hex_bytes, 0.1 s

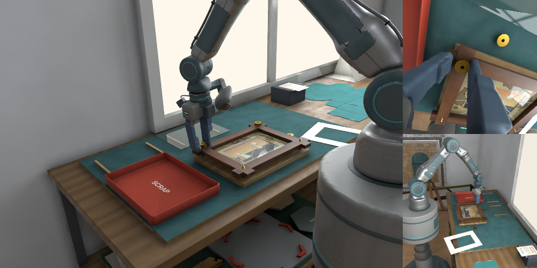R -15 483 1027, 5 100 4, 73 -7 68, 32. Base. Camera 557, -2 40 91, 100 6 0

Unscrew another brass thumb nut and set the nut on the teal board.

7DF80080980E7CBA78A4E800800800
